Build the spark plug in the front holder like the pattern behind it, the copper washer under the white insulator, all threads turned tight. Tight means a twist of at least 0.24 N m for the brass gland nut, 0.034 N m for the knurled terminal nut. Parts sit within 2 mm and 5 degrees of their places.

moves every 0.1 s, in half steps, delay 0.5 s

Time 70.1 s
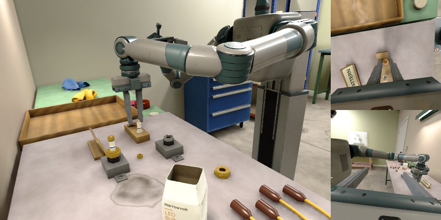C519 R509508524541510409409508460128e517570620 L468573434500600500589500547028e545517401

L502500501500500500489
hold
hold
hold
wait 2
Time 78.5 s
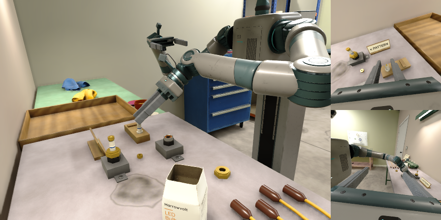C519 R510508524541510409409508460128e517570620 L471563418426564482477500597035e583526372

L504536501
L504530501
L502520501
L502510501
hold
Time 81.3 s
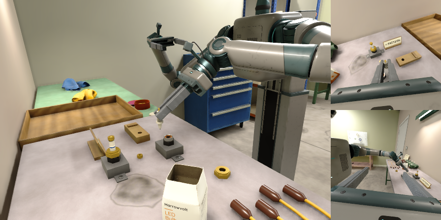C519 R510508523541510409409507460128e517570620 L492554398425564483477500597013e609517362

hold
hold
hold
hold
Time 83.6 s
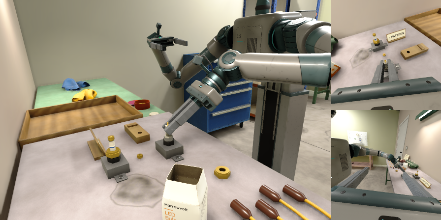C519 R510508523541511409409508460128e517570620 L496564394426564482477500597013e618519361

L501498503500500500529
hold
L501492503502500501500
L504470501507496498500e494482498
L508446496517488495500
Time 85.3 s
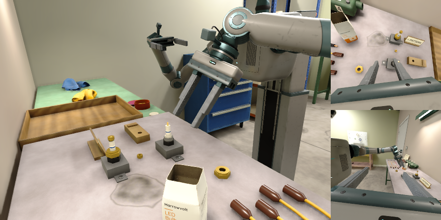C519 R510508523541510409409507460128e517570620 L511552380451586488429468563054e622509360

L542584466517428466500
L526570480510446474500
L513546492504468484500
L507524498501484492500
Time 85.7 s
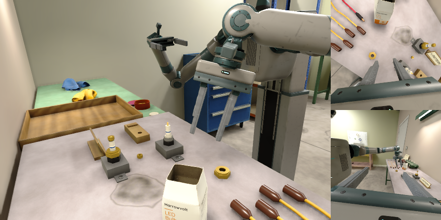C519 R510508523541511409409508460128e517570620 L522559370476597494404476512054e621509360

hold
hold
hold
hold
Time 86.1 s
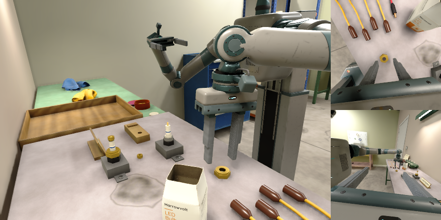C519 R510508523541511409409508460128e517570620 L529572363496600500405496470054e617512361

L504508501
L506516502500498500500
L506524500
L504524501
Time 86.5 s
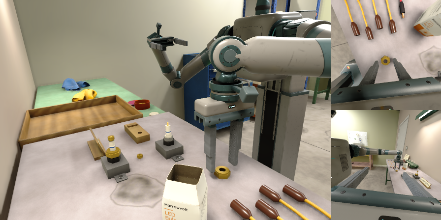C519 R510508523541511409409507460128e517570620 L530576363500600500407500463054e615513361

L502520501
L501514503
hold
hold
hold
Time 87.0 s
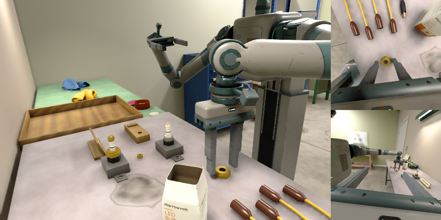C519 R510508523541511409409508460128e517570620 L531578363500600500407500462054e615514361

L502498501
hold
hold
L501498503500500500472
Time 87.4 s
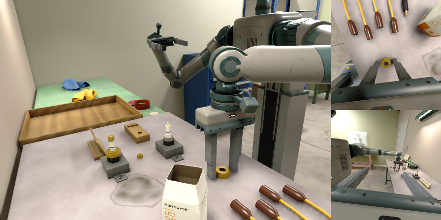C519 R510508523541511409409508460128e517570620 L531581363500600500407500462054e616515361

hold
hold
hold
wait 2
L498470506500496500500
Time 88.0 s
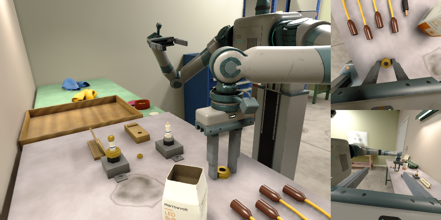C519 R510508523541511409409508460128e517570620 L531581363500600500407500462034e616515361

L491440512500488500500
L469408532500478500500
L449390552500466500500
L427392573500456500500
L411402589498450499500
L400420600498448499500e373478533
L394434604500448500500e366474541
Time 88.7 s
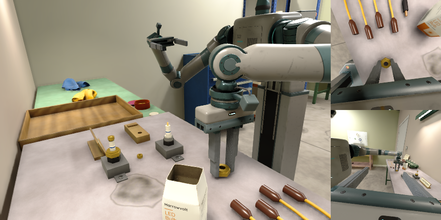C519 R510508523541511409409508460128e517570620 L530578363500600500408500460034e615514361

L394452604500452500500e373470546
Re499498497 L400468600500458500500e383466547
L425488577500470500500e414478539
L452502551500482500500e448488526
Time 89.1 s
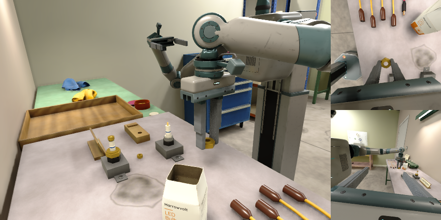C519 R510508523541511409409508460128e517570620 L521563372500600500418500442034e604511363

L479506524e474500514
hold
hold
hold
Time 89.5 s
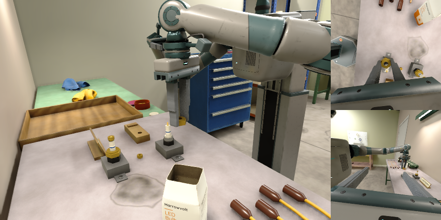C519 R509508523541511409409508460128e517570620 L504554388500600500436500423034e584507369

hold
L502510501500498500500
L502522501
L502532501
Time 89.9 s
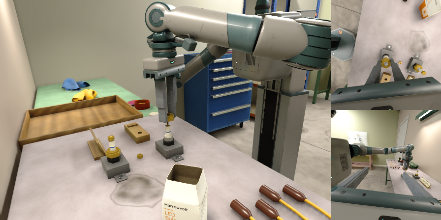C519 R510508524541510409409508460128e517570620 L498555394500600500442500418034e578505373

L502532501
L502524501
L502514501
hold
hold
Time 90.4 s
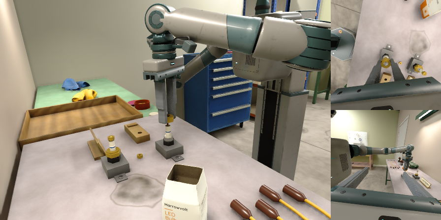C519 R510508524541510409409508460128e517570620 L498556394500600500443500418034e578506373

hold
hold
hold
L502500501
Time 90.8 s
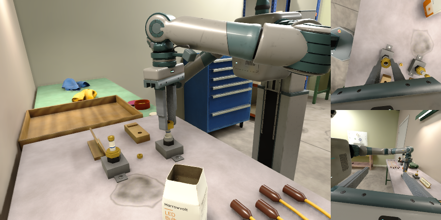C519 R510508523541510409409508460128e517570620 L498561394500600500443500418034e578508372

hold
L504502501
L504504501
L504506501
L502510501
L501514503
L501520503
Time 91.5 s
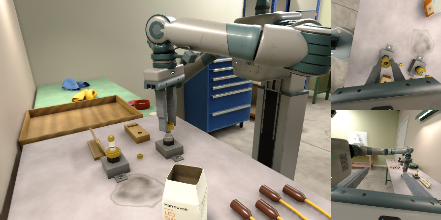C519 R510508524541510409409508460128e517570620 L498561394500600500443500418034e579508372

L501522503
L502524501
L502522501
L502520501
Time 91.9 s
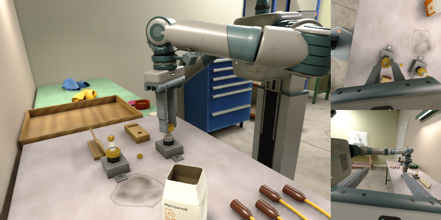C519 R510508524541510409409508460128e517570620 L498563394500600500443500418034e579509372

L502514501
L502508501499502502500
L502504501499516502500
L502500501500534500500
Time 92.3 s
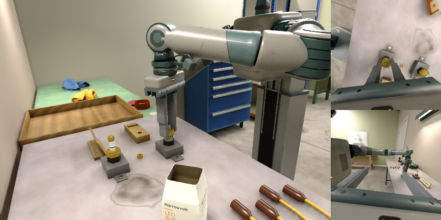C519 R510508524541510409409508460128e517570620 L498567394500600500443500418034e579510372

L502500501500566500500
L502500501500596500500
L502500501499616502500
L502500501499626502500
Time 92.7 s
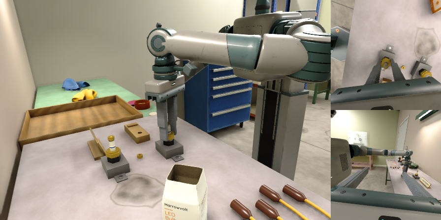C519 R510508524541510409409507460128e517570620 L498569394500600500443500418034e579512372

L500500500499630502500
L500500500499624502500e497494501
L500500500499592502500
L500500500499554502500
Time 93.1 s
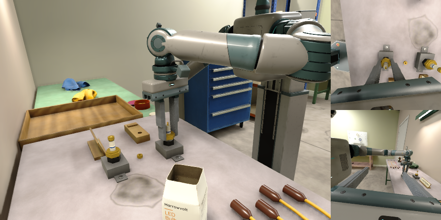C519 R510508524541510409409507460128e517570620 L498569394500600500423500437034e579512372

hold
hold
hold
hold
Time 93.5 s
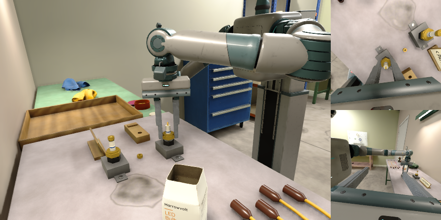C519 R510508524541510409409507460128e517570620 L498569394500600500400500506034e579511372

L502500501499542502500
L500500500499586502500
L500500500499622502500
L499500502499638502500
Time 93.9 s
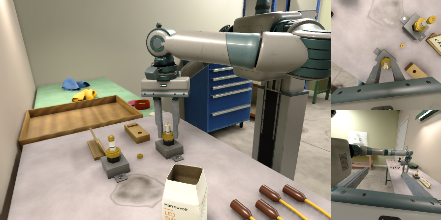C519 R510508524541510409409507460128e517570620 L498569394500600500402500522034e579510372

L499500502499644502500
L499500502501646503500
L499500502501646503500
L499498502501646503500e503492499
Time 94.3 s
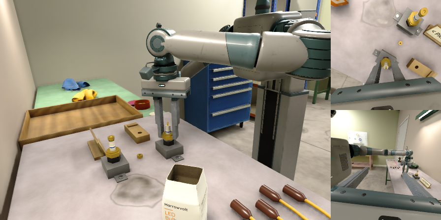C519 R510508524541510409409508460128e517570620 L498569394501600500411501545034e579510372

L501498503501646503500
L501498503501646503500
L501498503501646503500
L501498503501646503500
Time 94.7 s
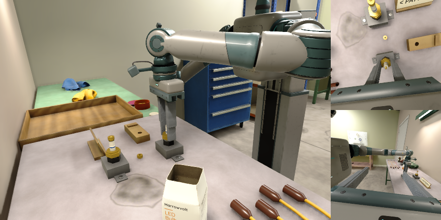C519 R510508524541510409409507460128e517570620 L498569394501600500466501594034e579510372

L501498503501646503500
L501498503501646503500
L501498503502646501500
L501498503502648501500
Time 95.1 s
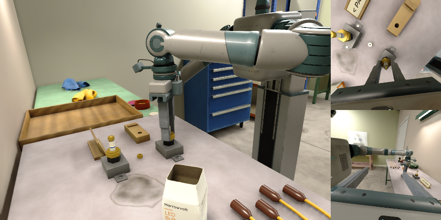C519 R510508524541510409409508460128e517570620 L498569394501600499542500591034e579509372

L501498503502648501500
L501498503502646501500
L501498503502646501500e500494500
L501498503502646501500
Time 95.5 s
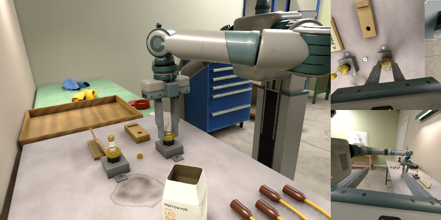C519 R510508524541510409409508460128e517570620 L498569394500600499593500536034e579509372

L502498501502646501500
L502498501500646500500
L502498501500646500500
L502498501500640500500
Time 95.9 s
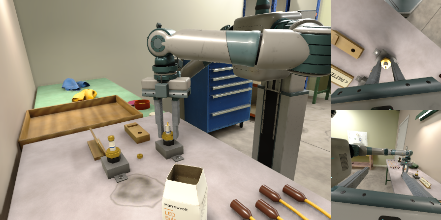C519 R510508523541510409409507460128e517570620 L498569394500600499592500460034e579509372

L502498501500604500500
hold
hold
L501498503500510500500
